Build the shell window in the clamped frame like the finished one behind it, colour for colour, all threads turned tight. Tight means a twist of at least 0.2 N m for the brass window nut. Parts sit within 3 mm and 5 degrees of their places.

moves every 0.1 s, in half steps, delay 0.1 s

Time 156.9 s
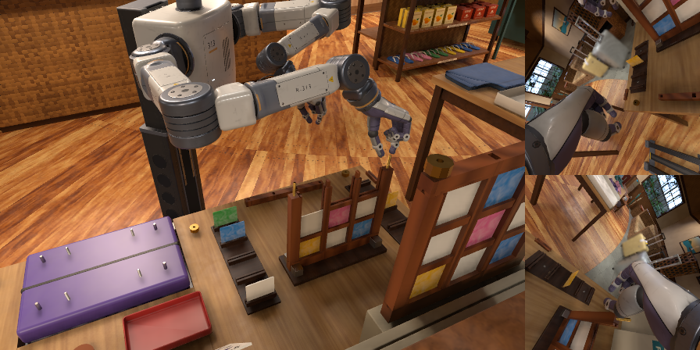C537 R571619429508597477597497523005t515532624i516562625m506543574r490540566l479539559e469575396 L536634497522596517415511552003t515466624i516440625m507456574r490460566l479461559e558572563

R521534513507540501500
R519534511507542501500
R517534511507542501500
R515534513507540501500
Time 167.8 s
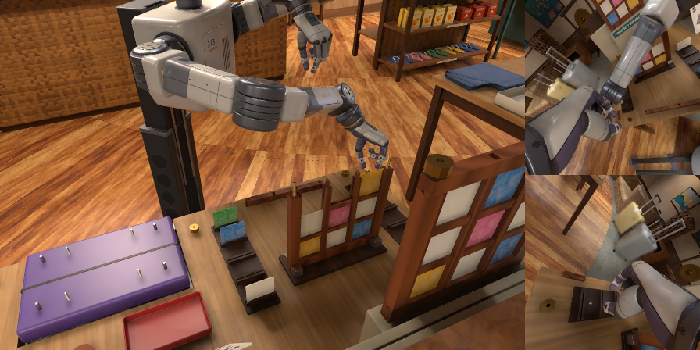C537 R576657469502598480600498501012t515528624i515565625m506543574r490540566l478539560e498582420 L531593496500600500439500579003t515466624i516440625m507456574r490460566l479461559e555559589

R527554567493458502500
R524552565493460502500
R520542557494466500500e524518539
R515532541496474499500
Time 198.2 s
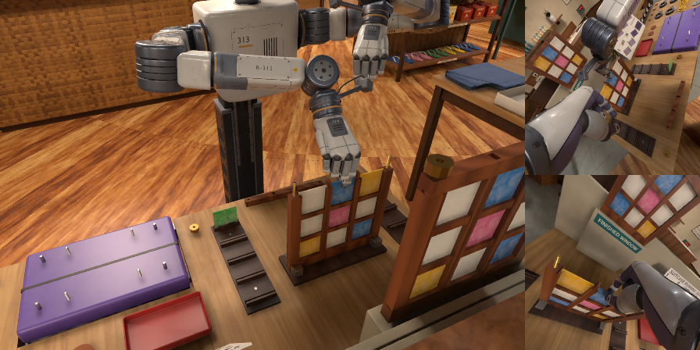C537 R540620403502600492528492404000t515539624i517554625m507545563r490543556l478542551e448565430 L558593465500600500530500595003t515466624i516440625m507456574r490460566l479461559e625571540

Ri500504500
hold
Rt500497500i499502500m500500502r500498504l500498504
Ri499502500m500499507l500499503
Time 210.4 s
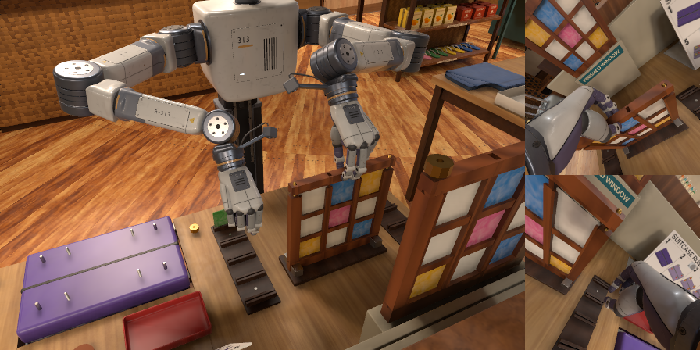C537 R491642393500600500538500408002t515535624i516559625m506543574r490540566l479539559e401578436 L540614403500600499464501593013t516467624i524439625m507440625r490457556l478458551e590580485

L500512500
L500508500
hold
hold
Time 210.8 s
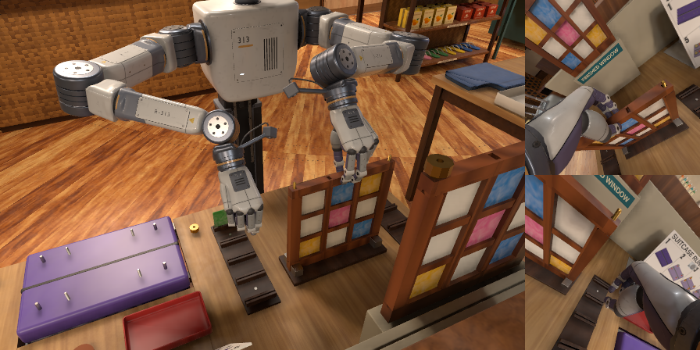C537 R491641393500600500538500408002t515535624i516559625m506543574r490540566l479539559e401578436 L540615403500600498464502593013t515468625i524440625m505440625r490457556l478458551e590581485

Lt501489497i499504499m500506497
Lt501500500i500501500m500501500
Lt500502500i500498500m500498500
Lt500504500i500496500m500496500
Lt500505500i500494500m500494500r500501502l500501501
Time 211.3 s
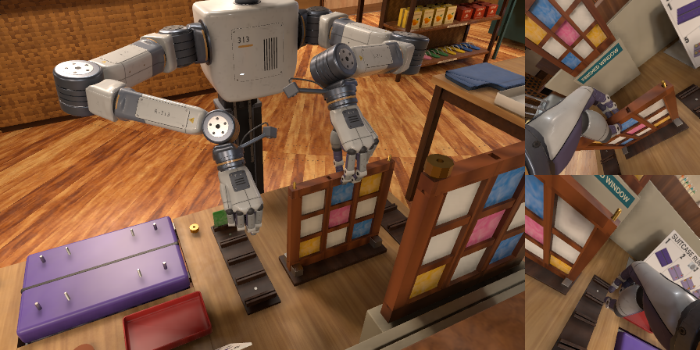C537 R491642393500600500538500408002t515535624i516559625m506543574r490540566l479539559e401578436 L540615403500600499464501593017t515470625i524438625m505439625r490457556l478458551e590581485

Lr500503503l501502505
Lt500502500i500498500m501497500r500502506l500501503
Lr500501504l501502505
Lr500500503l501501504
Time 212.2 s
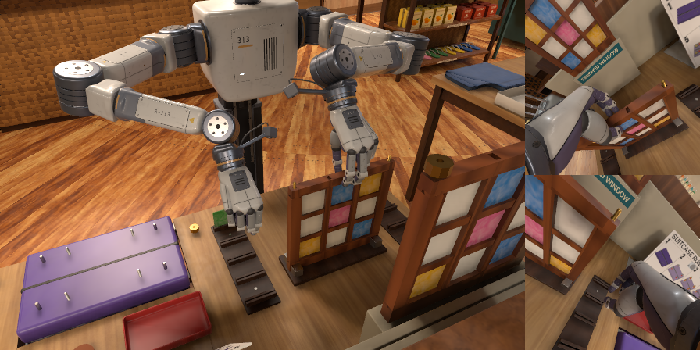C537 R491642393500600500538500408002t515535624i516559625m506543574r490540566l479539559e401578436 L540616403500600499464501593026t515474625i524433625m506433625r490460564l479461560e590581485

Rt500494502i500507502m500500505 Lr500500502
Rt499481503i499522503m499505523
Rt499465502i504534502m499528544
Rt500464499i507536498m499552545
Rt501470496m501552528
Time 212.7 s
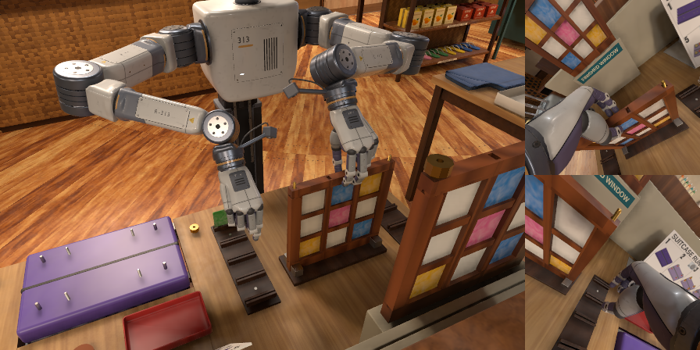C537 R491642393500600500538500408046t514511627i517587628m505555608r490540566l479539559e401578436 L540616403500600499464501593026t515474625i524433625m506433625r490460566l479461560e590581485

Ri505513496m501536509
Rm501519500
hold
hold
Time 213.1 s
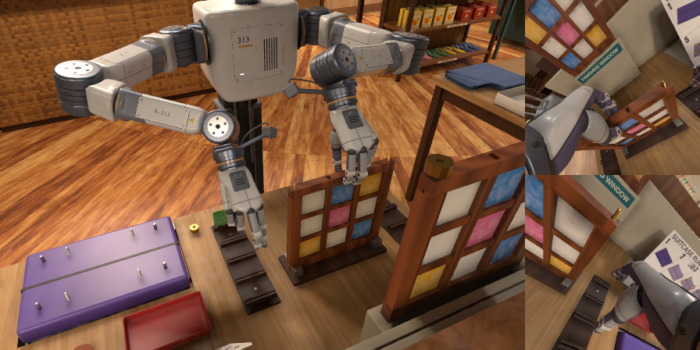C537 R491642393500600500538500408096t515488623i523602626m506604626r490540566l479539559e401578436 L540616403500600499464501593026t515474625i524433625m506433625r490460566l479461560e590581485

hold
hold
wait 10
R510510545t500513501i500494500m500491500 L500478502e500484500
R519518589500496500500t500516501i500491500m500488500 L504458504500502500500e502472502
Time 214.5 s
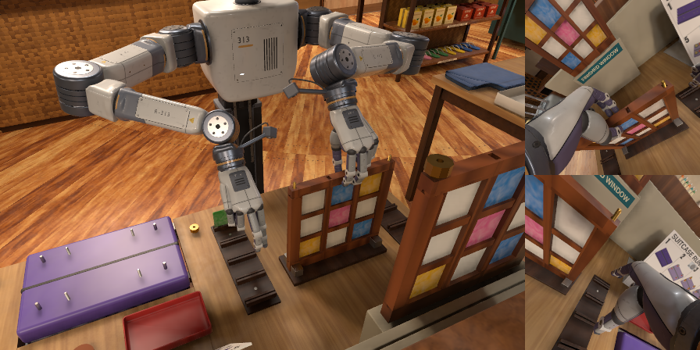C537 R491642395500600500538500407096t515490624i523601626m506605625r490540566l479539559e401578436 L540615403500600499464501593026t515474625i524433625m506433625r490460566l479461560e590580485

R532524616500484500500t500515501m500488500 L530446522500508500500e530470524
R541524611500472500500t500512500i500492499m500488500e517510493 L560454543500512500500
R559526605500464500500t500514500i500490499m500488500 L583462557500516500500
R572522596500462500500t500513500i500489500m500488500 L589470561500518500500
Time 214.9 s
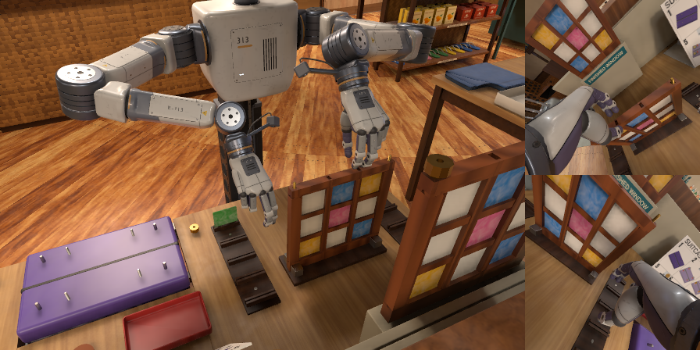C537 R499646416501600500552499415064t515509624i523588625m506588625r490540566l479539559e404580435 L549605410501600498470502596026t515474625i524433625m506433625r490460566l479461560e599575493

R580526590502464500500t500512500i500488500m500488500 L592480565502518500500
R583522583502464500500t500509500i500488500m500488500e578516475 L592478563502518500500
R583526583500464500500t500499500i500496500m500495500e584514477 L590478563502518500500
R583526585500462500500t500503500i500498500m500498500r500500499l500500499e589514481 L592478565502518500500
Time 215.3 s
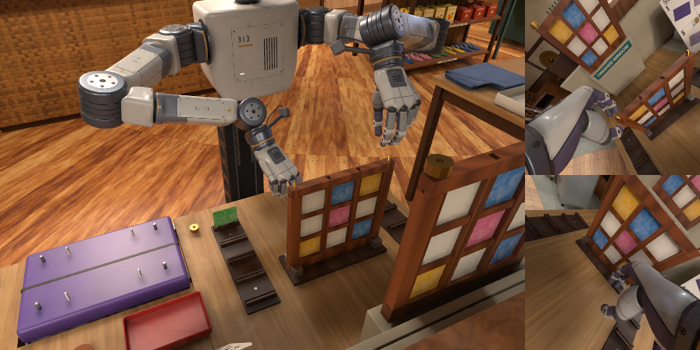C537 R515652433500600500571500430039t515521625i523574625m506575625r490540566l479539559e418583430 L567601422501600499483501598026t515474625i524433625m506433625r490460566l479461560e613577509

R581524586500462500500i500496500m500496500r499500500l500501500e585516485 L592478565502516502500
R580528588500462500500t500503500i500498500m500498500r499500500e592522490 L592480567502516502500
R580526588500464500500t500506498i500495499m500495499r500500498l500500499e592524494 L592476565500518500500
R578528588500464500500t500502500i500499500m500499500r501500500l500499500e594524500 L590478563500518500500
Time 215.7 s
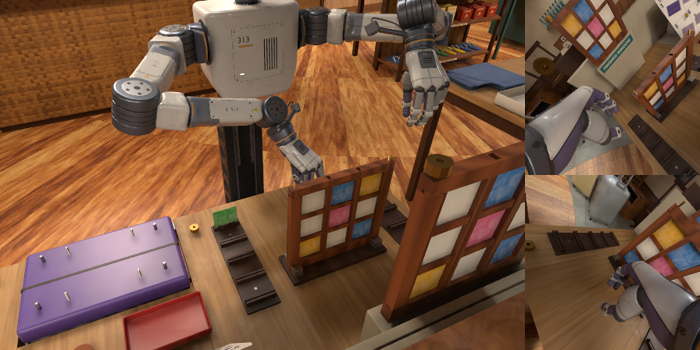C537 R530656450500600500586500450034t515523624i523572625m506572625r490540565l479539559e435587428 L585597435500600499494501600026t515474625i524433625m506433625r490460566l479461560e622578527

R578528590502464500500t500506499i500497499m500497499r501500499l500500499e597522506 L592478565502518500500
R580526590502462498500t500499500i500501500m501500500r500500501l500500501 L587478561502516500500
R580528588500462498500t500504500i500498500m500497500r500500499l501501499 L557486539
R579528586500462500500t500497501i500500501m500500501r500500501l501500501 L523494516500504500500
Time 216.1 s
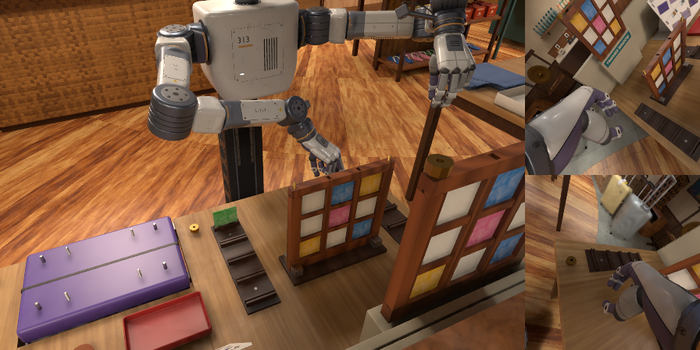C537 R546662468500600500596500473030t515526624i523571625m506570625r490540565l478539559e454592430 L601593446500600500504500600026t515474625i524433625m506433625r490460566l479461560e626578542

R579530584500464500500r500500501e597516528
R577528578502466500500e593512532
R561522563500474498500e571510528
R542514543500482498500
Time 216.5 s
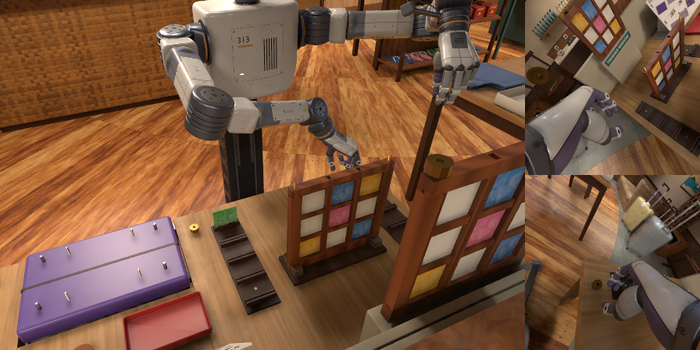C537 R560667483499600500600501495031t515524625i523570626m506570625r490540566l479539560e472594436 L601593446500600500504500600026t515474625i524433625m506433625r490460566l479461560e626578542

R520506520
hold
R500500498
L500500500
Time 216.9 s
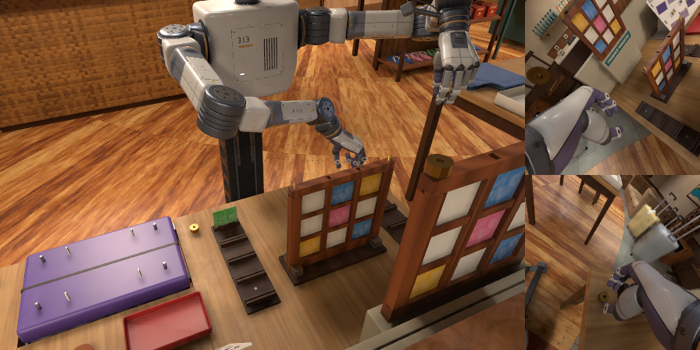C537 R563668485500600500600500499031t515524625i523570626m506570625r490540566l479539560e475595437 L601593446500600500504500600026t515474625i524433625m506433625r490460566l479461560e626578542

hold
hold
R502518500
R502534500
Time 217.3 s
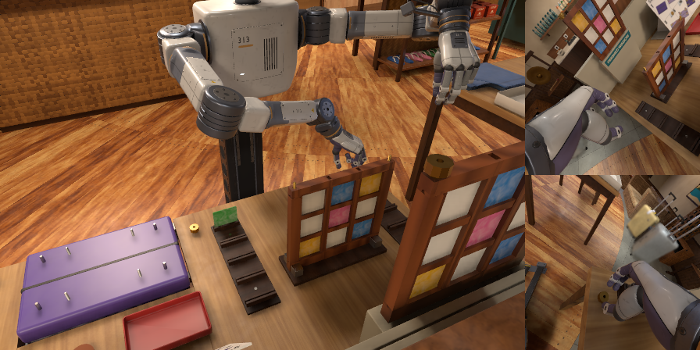C537 R563669485500600500600500499031t515524625i523570626m506570625r490540566l479539560e475596437 L601593446500600500504500600026t515474625i524433625m506433625r490460566l479461560e626578542

R500540500
R500526500t500506500i500494500m500495500
R500514500
R500506500i500494500m500495500 L500500500
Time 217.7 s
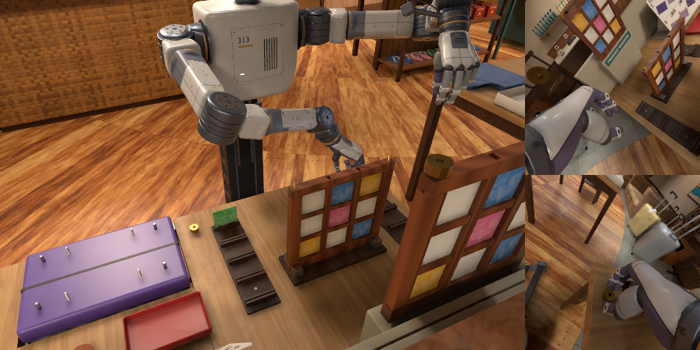C537 R563675485500600500600500499024t515528625i523566626m506567626r490540566l479539560e475600438 L601593446500600500504500600026t515474625i524433625m506433625r490460566l479461560e626578542

Rt500505500i500494500m500495500
Rt499500500i500494500m500495500
Ri500499500m500495500
Rt500506499i500496499m500498499
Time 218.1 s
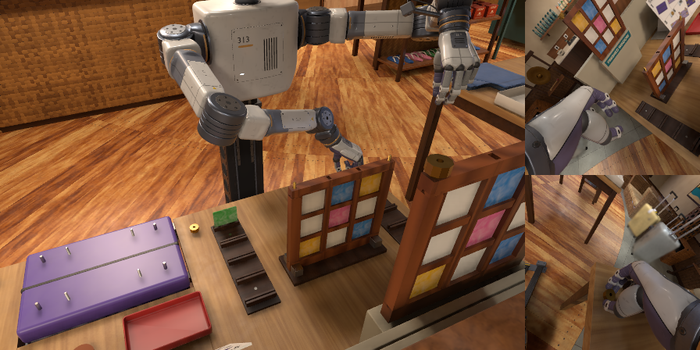C537 R563675485500600500600500499019t515528625i524562626m506562626r490540566l479539560e475600438 L601593446500600500504500600026t515474625i524433625m506433625r490460566l479461560e626578542

Rt502516496i499494498m500496498r500500498l500500498
Rt502520494i499492497m500495497r500500497
Rt502517494m500494497l501500497
R501484492500504500500t502517495i498490497m500492497r500500497l501500497
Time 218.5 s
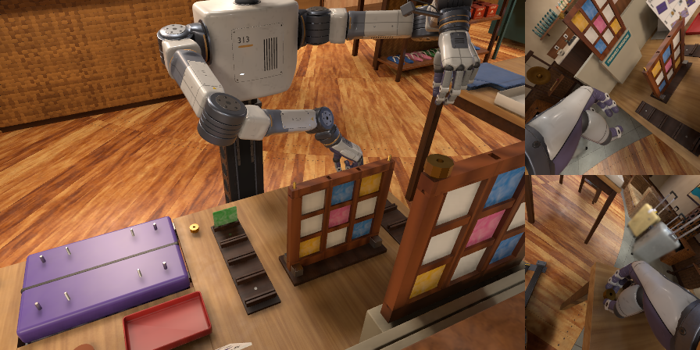C537 R563675485500600500600500499016t515532624i524563626m506563625r490540564l479539557e475600438 L601593446500600500504500600026t515474625i524433625m506433625r490460566l479461560e626578542

R504454478500510500500r500500497e495466490
R506428457500518500500r500500497l500500498e491446485
R507416441500526500500r500500497l500500498
R510416427500530500500
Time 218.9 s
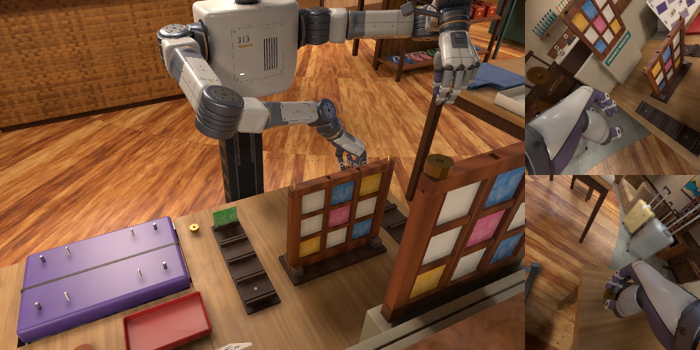C537 R564664478500600500599500488016t515531624i524562626m506562625r491540560l479539555e473592436 L601593446500600500504500600026t515474625i524433625m506433625r490460566l479461560e626578542

R511414421500530500500r500501497l500501498
R514416423500530500500t502518495i498490497l500501498
R514414425500530500500t502520493i498488496m500491496e489444493
R514414425500532500500t502522493i498487496m500490496r499501499l500501499e496442498
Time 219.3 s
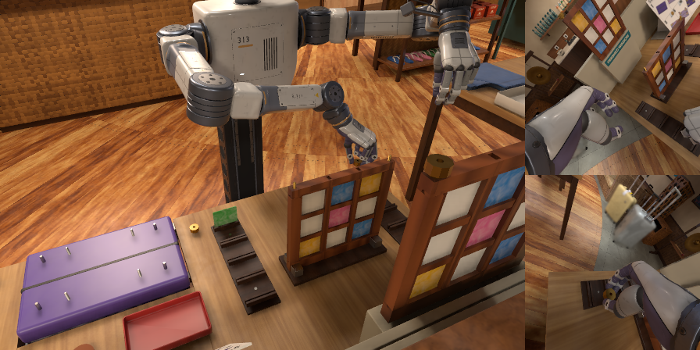C537 R566647463500600500595500468016t515531625i524562626m506562626r491541558l479540552e469583434 L601593446500600500504500600026t515474625i524433625m506433625r490460566l479461560e626578542

R514414425500530500500t502522492m500489495r499501499l500501499
R514416423500530502500m499489495
R513414421500530500500r500501499l500501499
R513418421500530500500
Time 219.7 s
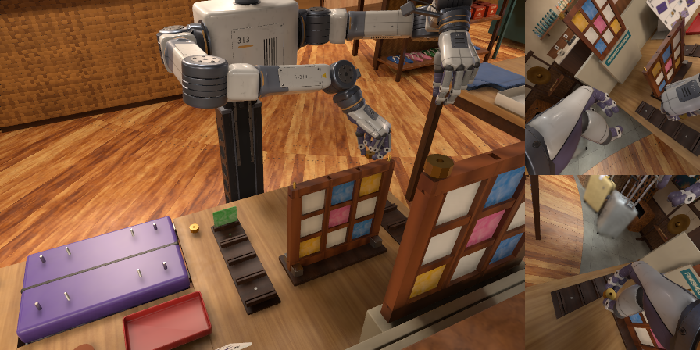C537 R569630448500600501586500449015t515532624i524562626m506562625r490541557l478541551e469573434 L601593446500600500504500600026t515474625i524433625m506433625r490460566l479461560e626578542

R511420419498530500500
R511422419498530500500e511456511
R511420417500532500500e513456513
R507424413500530500500e511462513
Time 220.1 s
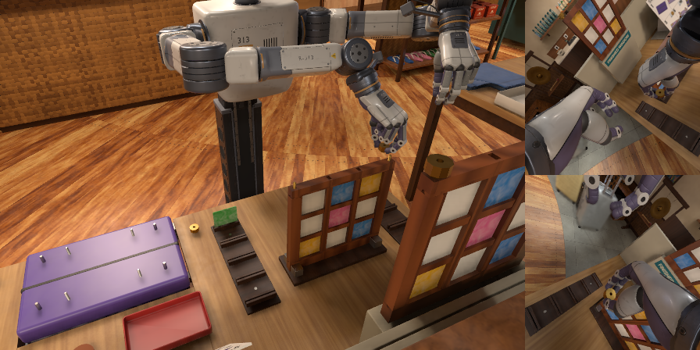C537 R571615432500600500574500433015t516532624i524562626m505562625r490542556l478542551e470565435 L601593446500600500504500600026t515474625i524433625m506433625r490460566l479461560e626578542

R499432412500524500500e507472509
R489448421498516500500
R483470441
R479490464
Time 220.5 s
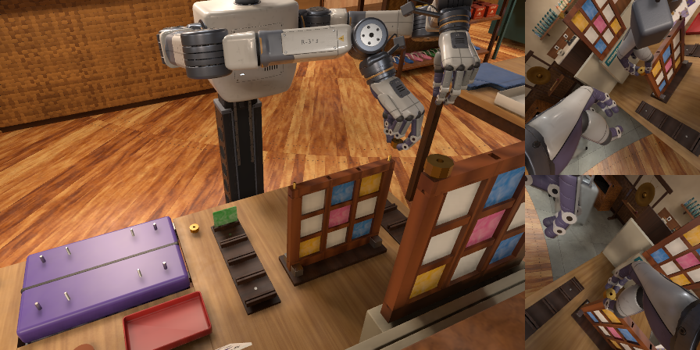C537 R570604417500600500565500424015t516532624i524562626m505562625r490542556l478542551e470561436 L601593446500600500504500600026t515474625i524433625m506433625r490460566l479461560e626578542

R478502478
R483506489
R492506495
hold
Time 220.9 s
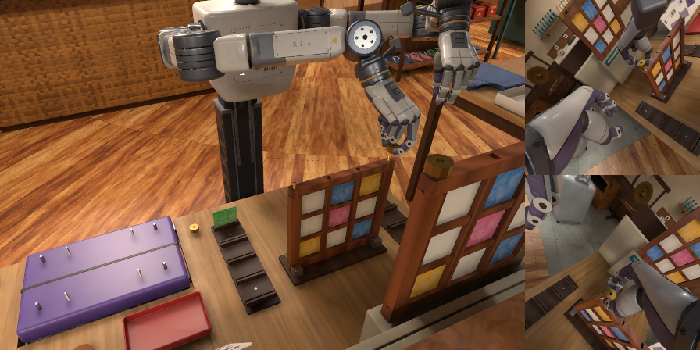C537 R567605414500600500565500424015t516532624i524562626m505562625r490542556l478542551e467562435 L601593446500600500504500600026t515474625i524433625m506433625r490460566l479461560e626578542

hold
hold
R500502502500500498500
R498504502502500496500
R498508502501500494500
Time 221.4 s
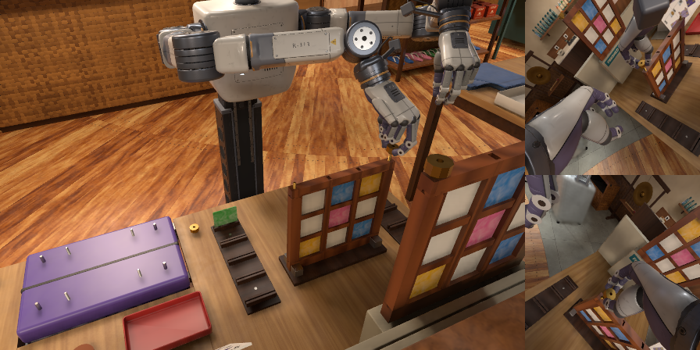C537 R567605414501600500565499424015t516532624i524562626m505562625r490542556l478542551e466563435 L601593446500600500504500600026t515474625i524433625m506433625r490460566l479461560e626578542

R498508500501500494500
R498508500i497486495r500501499
R500508500500500498500
R500510500
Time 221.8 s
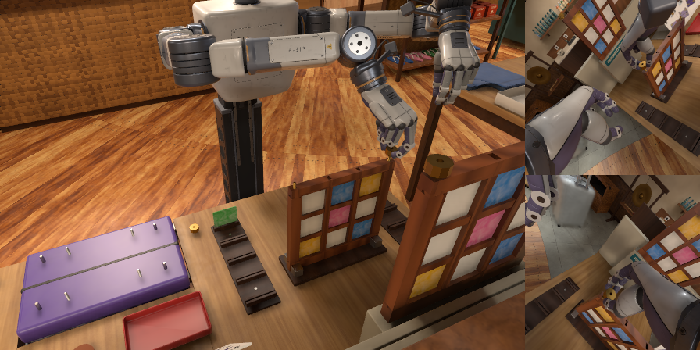C537 R566607414504600501565498424015t516532624i524562626m505562625r490543556l478542551e465564434 L601593446500600500504500600026t515474625i524433625m506433625r490460566l479461560e626578542

R500512500
R500512500
R500510500
R500506500
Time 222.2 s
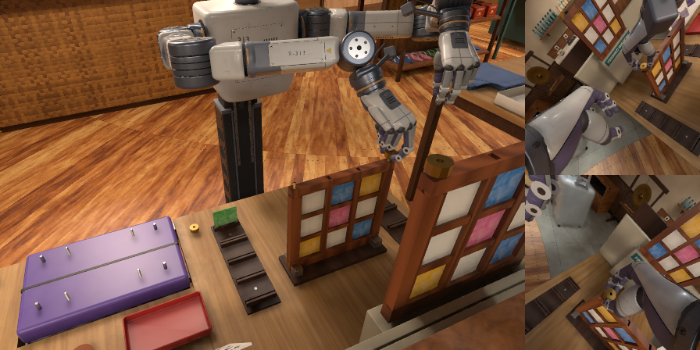C537 R567609414504600501565498424015t516532624i524562626m505562625r490543556l478542551e465565433 L601593446500600500504500600026t515474625i524433625m506433625r490460566l479461560e626578542

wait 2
Rt501511497i499493498m500495498
Rt500499500i500499500m500499500
Rt500498500i500502500m500502500
Rt500496500i500504500m500504500
Rt500491499i500511499m500510499r500499502l500499501
Ri500511499m501511500r500498506l501497503
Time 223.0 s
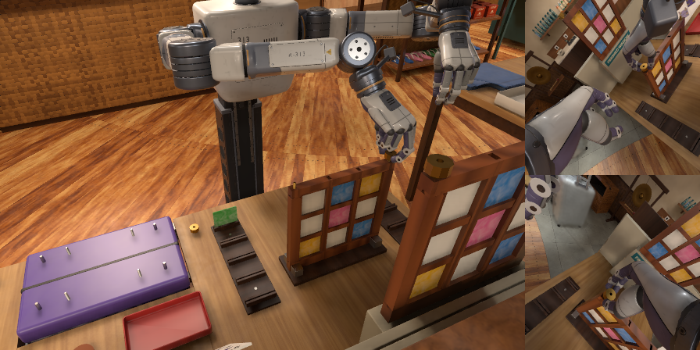C537 R567610414504600501565498424022t515528625i524565626m505565625r490543556l478542551e465565433 L601593446500600500504500600026t515474625i524433625m506433625r490460566l479461560e626578542

Rt500495500i499506499m501506500r500499505l500499504
Rr500499503l500499503
Ri500498500m500498500r500499505l500500506
Rm500499500r500499505
